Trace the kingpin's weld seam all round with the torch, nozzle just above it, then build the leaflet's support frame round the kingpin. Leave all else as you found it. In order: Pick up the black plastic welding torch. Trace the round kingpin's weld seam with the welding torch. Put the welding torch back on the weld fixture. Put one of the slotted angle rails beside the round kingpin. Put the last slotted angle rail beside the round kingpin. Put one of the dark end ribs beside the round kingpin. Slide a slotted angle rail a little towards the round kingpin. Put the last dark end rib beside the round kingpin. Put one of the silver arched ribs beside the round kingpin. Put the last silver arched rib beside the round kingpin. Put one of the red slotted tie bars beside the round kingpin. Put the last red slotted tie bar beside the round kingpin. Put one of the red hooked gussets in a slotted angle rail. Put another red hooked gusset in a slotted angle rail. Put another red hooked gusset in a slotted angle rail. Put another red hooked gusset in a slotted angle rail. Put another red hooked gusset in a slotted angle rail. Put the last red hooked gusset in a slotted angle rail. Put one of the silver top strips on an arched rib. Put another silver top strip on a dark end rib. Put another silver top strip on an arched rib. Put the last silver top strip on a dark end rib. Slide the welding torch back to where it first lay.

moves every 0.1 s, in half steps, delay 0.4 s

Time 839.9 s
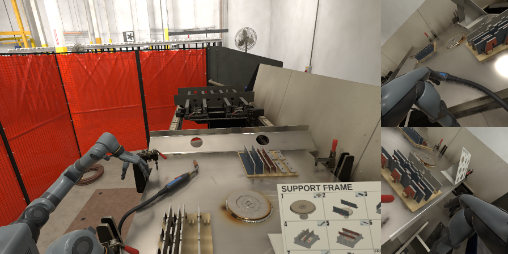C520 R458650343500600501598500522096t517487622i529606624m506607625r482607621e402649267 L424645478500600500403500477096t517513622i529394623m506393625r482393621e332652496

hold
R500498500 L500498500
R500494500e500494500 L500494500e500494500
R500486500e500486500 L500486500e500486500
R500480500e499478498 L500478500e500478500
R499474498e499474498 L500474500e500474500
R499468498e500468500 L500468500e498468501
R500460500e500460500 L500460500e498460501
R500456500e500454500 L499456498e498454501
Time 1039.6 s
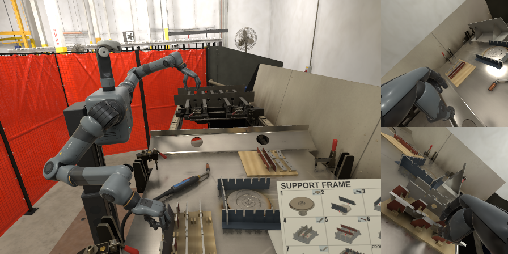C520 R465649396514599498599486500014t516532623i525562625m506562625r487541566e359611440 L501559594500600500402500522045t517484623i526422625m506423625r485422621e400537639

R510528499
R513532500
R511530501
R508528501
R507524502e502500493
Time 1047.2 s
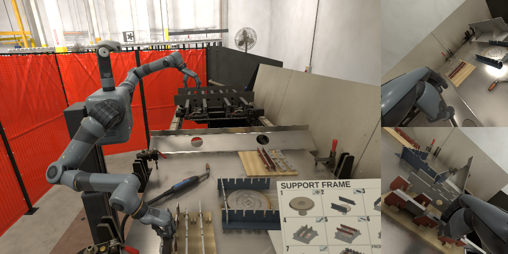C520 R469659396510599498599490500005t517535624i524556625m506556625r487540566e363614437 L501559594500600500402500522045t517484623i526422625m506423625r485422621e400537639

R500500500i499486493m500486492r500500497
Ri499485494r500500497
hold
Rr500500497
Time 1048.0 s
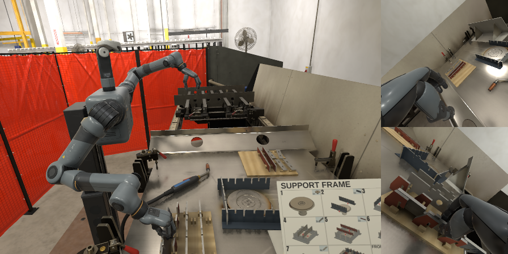C520 R469659396510599498599490500000t516538623i524555624m506555624r487541561e363614437 L501559594500600500402500522045t517484623i526422625m506423625r485422621e400537639

R517470499499500511500
R514454498499500511500i499485493m500485492r500501498
R508440501499500508500
R503424500501500504500
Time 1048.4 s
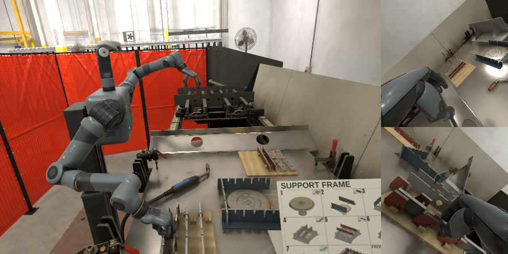C520 R470659396509600498600491500000t516539623i524555625m506555624r487541559e364614436 L501559594500600500402500522045t517484623i526422625m506423625r485422621e400537639

R500418500500500503500
R514424507
R534434516
R560454528
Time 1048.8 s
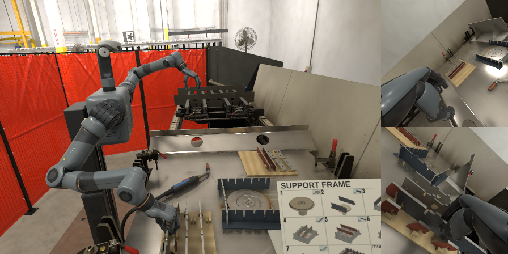C520 R473651396501600498600499500000t516539623i524555625m506555625r487542557e367613429 L501559594500600500402500522045t517484623i526422625m506423625r485422621e400537639

R582478538500502497500
R595492545
R597496547
R597494547
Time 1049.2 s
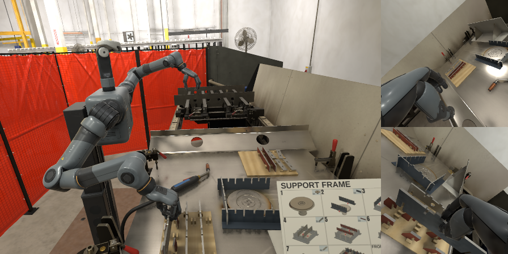C520 R476636398500600498600500500000t516539623i524555625m506555625r486542556e371611423 L501559594500600500402500522045t517484623i526422625m506423625r485422621e400537639

R594494546e592520488
R595492548499502496500e595518495
R595494548
R594494546
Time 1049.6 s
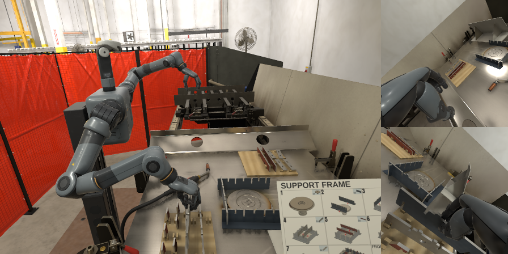C520 R496635406501600498600499499000t516539623i524555625m506555625r486542556e387615415 L501559594500600500402500522045t517484623i526422625m506423625r485422621e400537639

R594492546499500496500
R595492548
R592492548
R594492549499500496500
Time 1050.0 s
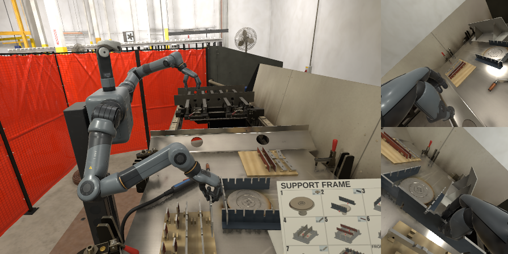C520 R516635416502600498600498498000t516539623i524555625m506555625r486542556e408618414 L501559594500600500402500522045t517484623i526422625m506423625r485422621e400537639

R594492549t505526488i499484493r500501500
R595492548
R595492548502502496500
R594492549500502494500
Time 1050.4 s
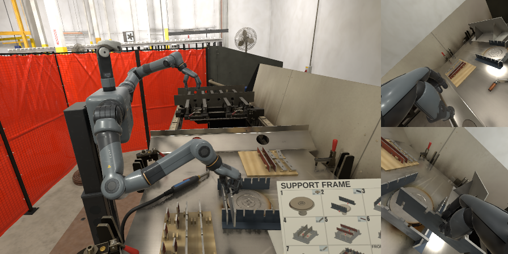C520 R537635426502600498600497497000t516539623i524555625m506555625r486542556e428618416 L501559594500600500402500522045t517484623i526422625m506423625r485422621e400537639

R594492549
R592492548499500496500
R592492548
R583494545499500496500
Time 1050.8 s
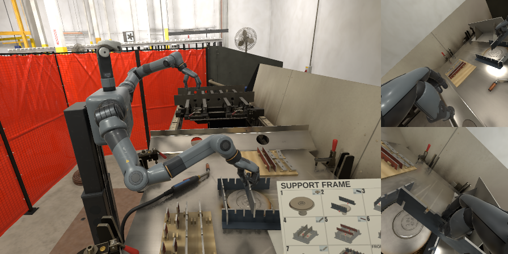C520 R557636435504600499600496496000t517539623i524555625m506555625r486543556e447615424 L501559594500600500402500522045t517484623i526422625m506423625r485422621e400537639

R569496539
R546508527
R524518516
R506518508
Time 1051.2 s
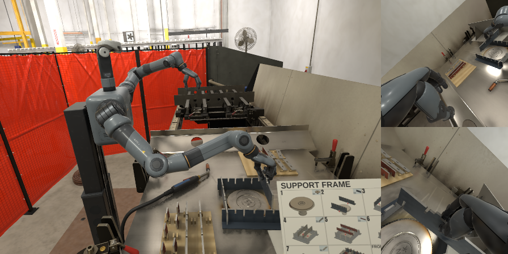C520 R578636445505600499600495495000t517539623i524555625m506555624r486543556e465607435 L501559594500600500402500522045t517484623i526422625m506423625r485422621e400537639

hold
hold
hold
hold
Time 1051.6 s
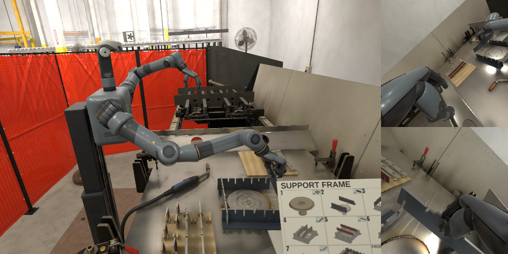C520 R589640450506600499600494495000t517539623i524555625m506555624r486543556e474600444 L501559594500600500402500522045t517484623i526422625m506423625r485422621e400537639

hold
hold
R497488503
hold
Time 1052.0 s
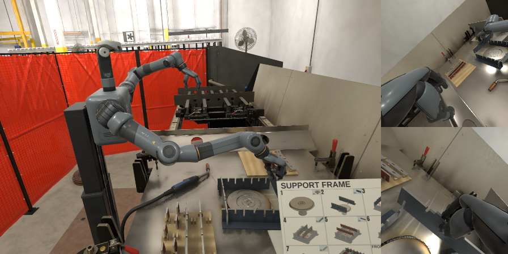C520 R589641450506600499600494495000t517539623i524555625m506555624r486543556e474601445 L501559594500600500402500522045t517484623i526422625m506423625r485422621e400537639

hold
R496492501
hold
Rt503526489
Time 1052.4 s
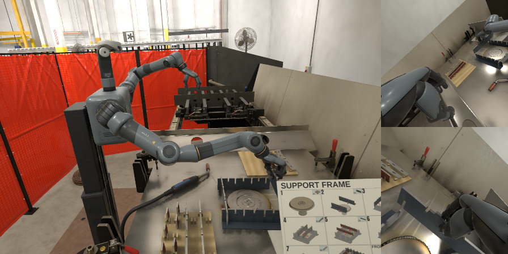C520 R590641451506600499600494495000t517539623i524555625m506555624r486543556e474601445 L501559594500600500402500522045t517484623i526422625m506423625r485422621e400537639

R496498498500496500500
R495504497501492502500
R495508497501490502500
R497508497501492502500
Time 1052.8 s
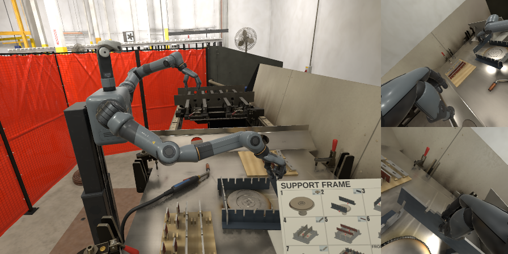C520 R589641451506600499600494495000t517539623i524555625m506555624r486543556e473601445 L501559594500600500402500522045t517484623i526422625m506423625r485422621e400537639

R496510498
R496510501
R497512503
R498508501
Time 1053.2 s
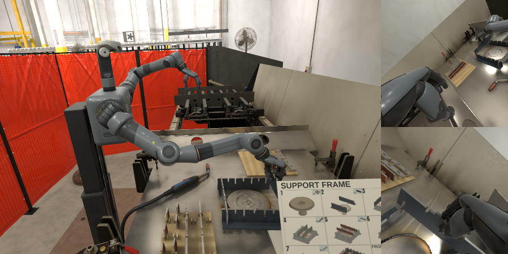C520 R589643450505600500600495500000t517539623i524555625m506555625r486543556e473601444 L501559594500600500402500522045t517484623i526422625m506423625r485422621e400537639

R498502501
hold
hold
hold
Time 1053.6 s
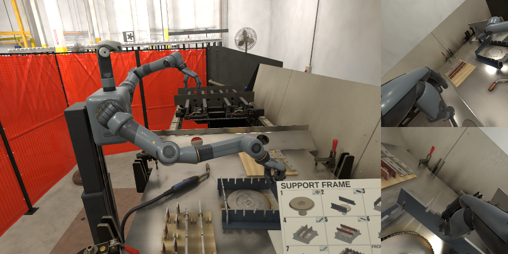C520 R589647450505600500600495501000t517539623i524555625m506555625r486543556e473601445 L501559594500600500402500522045t517484623i526422625m506423625r485422621e400537639

hold
hold
R496492498
hold
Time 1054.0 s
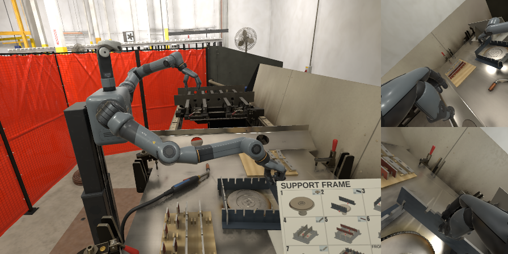C520 R589648450505600500600495501000t517539623i524555625m506555625r486543556e474601445 L501559594500600500402500522045t517484623i526422625m506423625r485422621e400537639

hold
hold
hold
R497492500
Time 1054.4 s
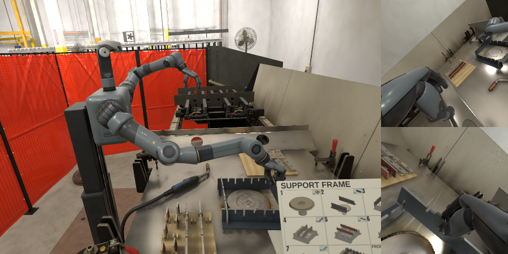C520 R589648450505600500600495501000t517539623i524555625m506555625r486543556e473601445 L501559594500600500402500522045t517484623i526422625m506423625r485422621e400537639

R497492497500502503500
R500492497
hold
R498494504496500498500
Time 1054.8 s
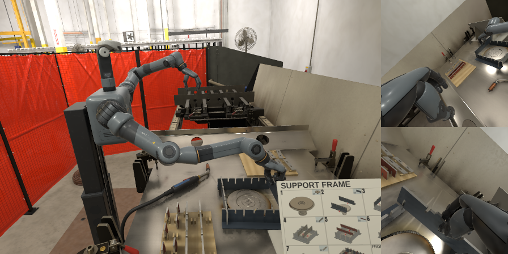C520 R589648450505600500600495501000t517538623i524555625m506555625r486543556e473601445 L501559594500600500402500522045t517484623i526422625m506423625r485422621e400537639

R495492507493500498500
hold
hold
hold
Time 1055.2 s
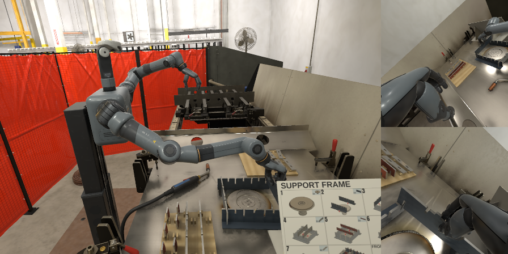C520 R589648449503600500600497500000t517538623i524555625m506555624r486543556e474600446 L501559594500600500402500522045t517484623i526422625m506423625r485422621e400537639

hold
hold
hold
hold
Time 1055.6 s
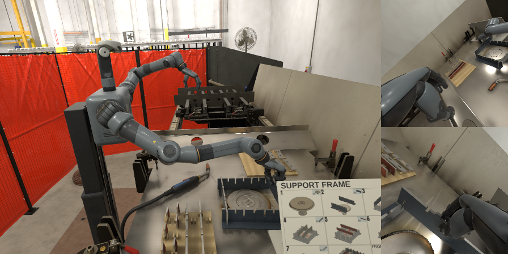C520 R589648450504600497600496500000t517538623i524555625m506554624r486543556e474601446 L501559594500600500402500522045t517484623i526422625m506423625r485422621e400537639

hold
hold
hold
hold
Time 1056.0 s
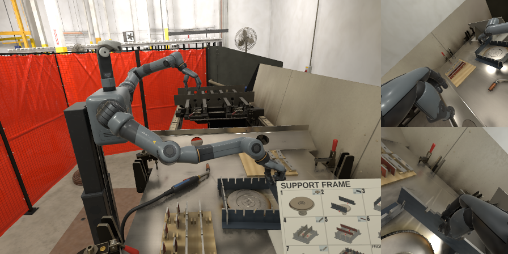C520 R589648450504600497600496500000t517538623i524555625m506554624r486543556e474601446 L501559594500600500402500522045t517484623i526422625m506423625r485422621e400537639

hold
hold
hold
hold
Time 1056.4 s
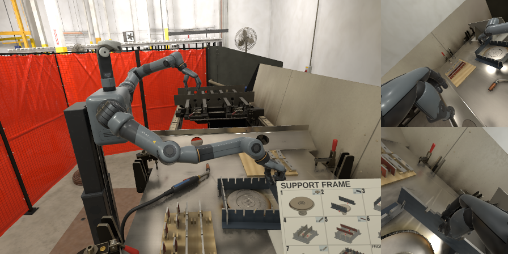C520 R589648450504600497600496500000t517538623i524555625m506554624r486543556e474601446 L501559594500600500402500522045t517484623i526422625m506423625r485422621e400537639

hold
hold
hold
hold
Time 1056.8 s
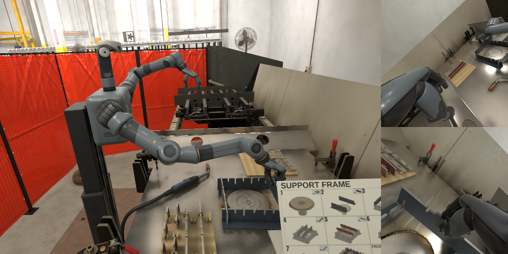C520 R589648450504600497600496500000t517538623i524555625m506554624r486543556e474601446 L501559594500600500402500522045t517484623i526422625m506423625r485422621e400537639

hold
hold
hold
hold
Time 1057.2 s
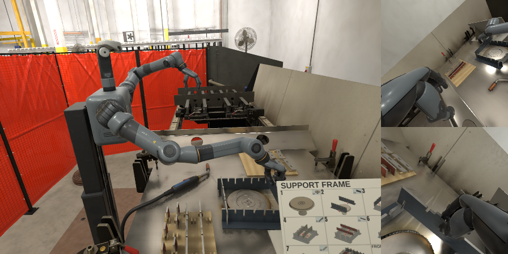C520 R589648450504600497600496500000t517538623i524555625m506554624r486543556e474601446 L501559594500600500402500522045t517484623i526422625m506423625r485422621e400537639

hold
hold
hold
hold
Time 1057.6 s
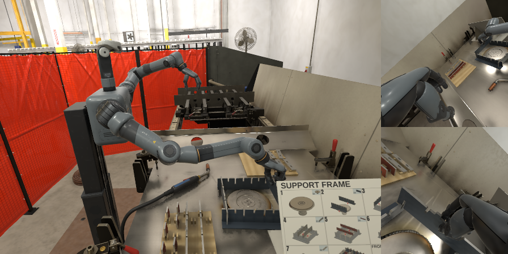C520 R589648450504600497600496500000t517538623i524555625m506554624r486543556e474601446 L501559594500600500402500522045t517484623i526422625m506423625r485422621e400537639

R497504503497498500500
R497516505496498501500
R497518505
R498508507497500500500
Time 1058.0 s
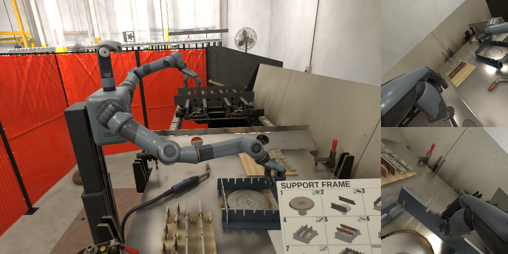C520 R589648450504600497600496500000t517538623i524555625m506554624r486543556e474601446 L501559594500600500402500522045t517484623i526422625m506423625r485422621e400537639

R498502507
R496496508
R496494508
R496498508499500498500
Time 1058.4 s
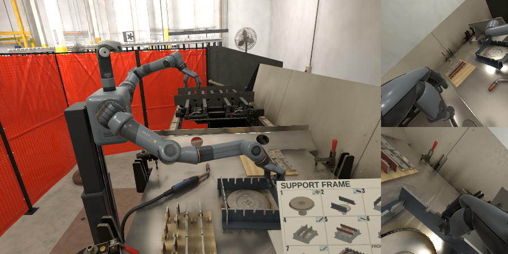C520 R589653450503600495600497501000t517538623i524555625m506554624r486543556e474601447 L501559594500600500402500522045t517484623i526422625m506423625r485422621e400537639

R497502503
R497504500
R496502495501500502500
R496500493503500500500
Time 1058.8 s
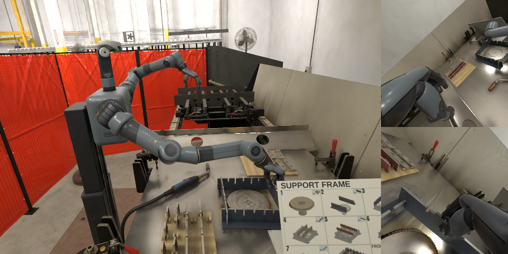C520 R589654451504600494600496501000t516538623i524555625m506554624r486543556e474601448 L501559594500600500402500522045t517484623i526422625m506423625r485422621e400537639

R497496490t504525489i499483492
R497494490
R495496491502500499500
R496502495504500499500
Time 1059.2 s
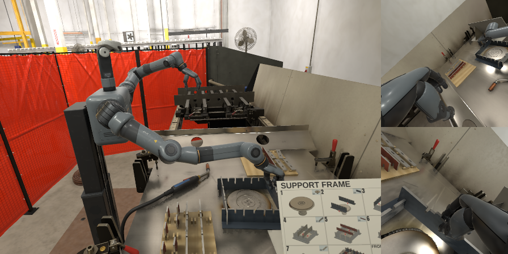C520 R589656451503600495600497501000t517539623i524555625m506555624r486543556e474601449 L501559594500600500402500522045t517484623i526422625m506423625r485422621e400537639

R496508501506500500500
R495512504506500500500
R495514504
hold
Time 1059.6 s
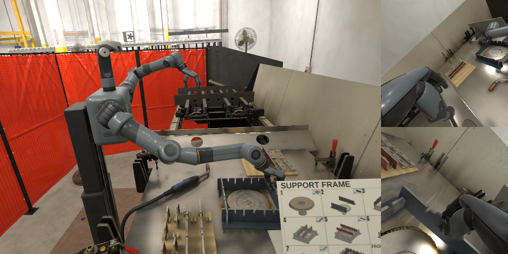C520 R589656450504600497600496501000t517538623i524555625m506554624r486543556e474601448 L501559594500600500402500522045t517484623i526422625m506423625r485422621e400537639

R497514503
hold
hold
hold
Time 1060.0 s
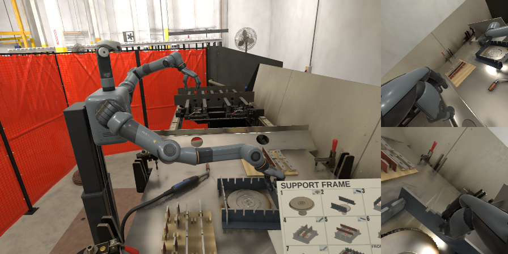C520 R589656450505600500600495501000t517538623i524555624m506554624r486543556e474601448 L501559594500600500402500522045t517484623i526422625m506423625r485422621e400537639

R496506501
R497500500500500500500
R497494500
R496490501
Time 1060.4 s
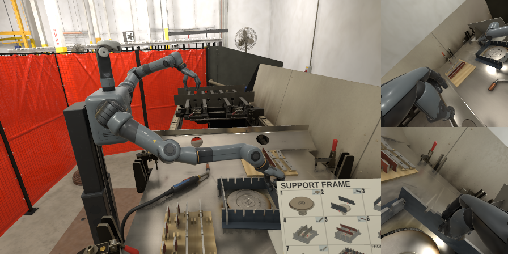C520 R589656450505600499600495501000t517538623i524555624m506554624r486543556e474601448 L500559594500600500402500522045t517484623i526422625m506423625r485422621e400537639

R497488500
hold
R497488500500500497500
hold
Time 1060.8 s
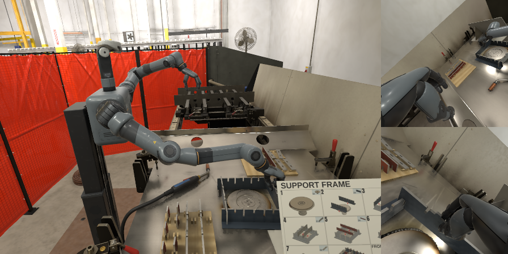C520 R589656450505600499600495501000t517538623i524555624m506554624r486543556e474602448 L501559594500600500402500522045t517484623i526422625m506423625r485422621e400537639

hold
hold
hold
R497488503498500501500
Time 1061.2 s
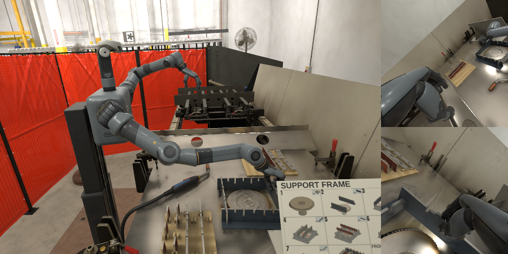C520 R589656450506600500600494501000t517538623i524555624m506554624r486543556e473602447 L501559594500600500402500522045t517484623i526422625m506423625r485422621e400537639

R497484505
R498484507497500500500
R498488510
R498492510
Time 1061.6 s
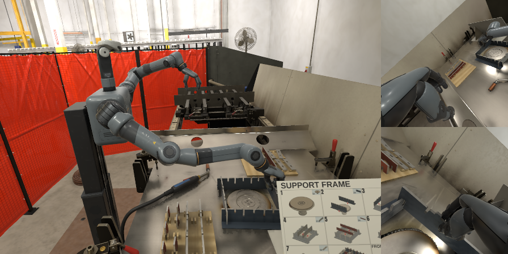C520 R589655450506600500600494501000t517538623i524555624m506554624r486543556e473602447 L501559594500600500402500522045t517484623i526422625m506423625r485422621e400537639

R498494510
R497498505497500500500
R498500504
R497502503496500501500
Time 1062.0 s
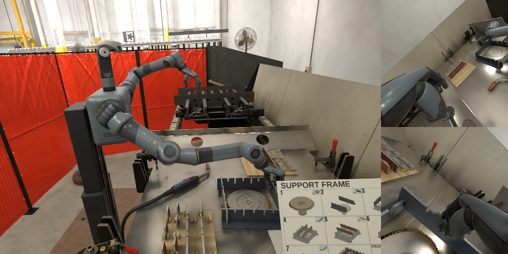C520 R589654451505600498600495501000t517538623i524555624m506554624r486543556e473602447 L501559594500600500402500522045t517484623i526422625m506423625r485422621e400537639

R497502505494500500500
hold
hold
hold
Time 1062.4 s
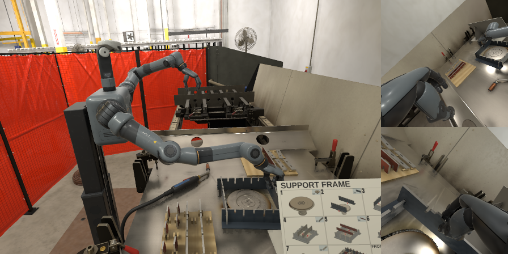C520 R589655452505600497600495501000t517538623i524555624m506554624r486543556e474602448 L501559594500600500402500522045t517484623i526422625m506423625r485422621e400537639

hold
hold
R496492501
R497488500
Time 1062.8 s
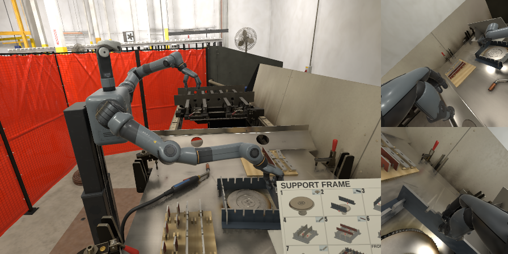C520 R589656452505600494600495501000t517538623i524555624m506554624r486543556e474602449 L501559594500600500402500522045t517484623i526422625m506423625r485422621e400537639

R497488500499500498500
hold
hold
hold
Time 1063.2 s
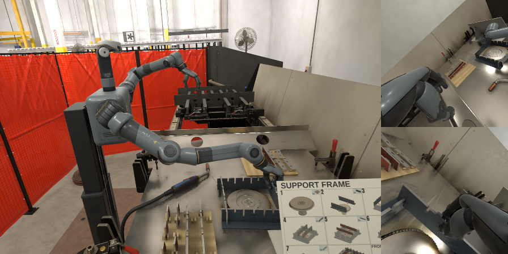C520 R589656452505600495600495501000t517538623i524555624m506554624r486543556e474602449 L501559594500600500402500522045t517484623i526422625m506423625r485422621e400537639

hold
hold
hold
hold
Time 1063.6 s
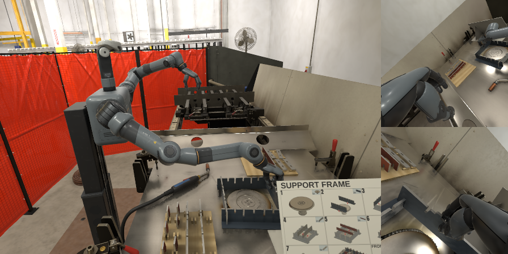C520 R589655452506600494600494501000t517538623i524555624m506554624r486543556e473602448 L501559594500600500402500522045t517484623i526422625m506423625r485422621e400537639

hold
hold
hold
hold
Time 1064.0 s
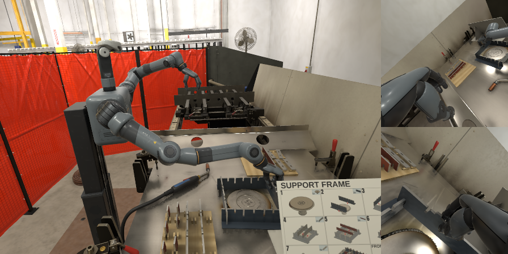C520 R589655452506600494600494501000t517538623i524555624m506554624r486543556e473602448 L501559594500600500402500522045t517484623i526422625m506423625r485422621e400537639

hold
Rt502525488
hold
hold
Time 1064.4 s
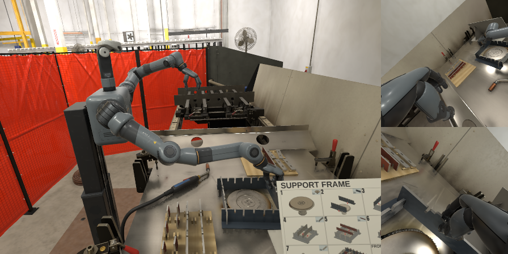C520 R589655452506600494600494501000t517538623i524555624m506554624r486543556e473602448 L501559594500600500402500522045t517484623i526422625m506423625r485422621e400537639

hold
hold
hold
hold
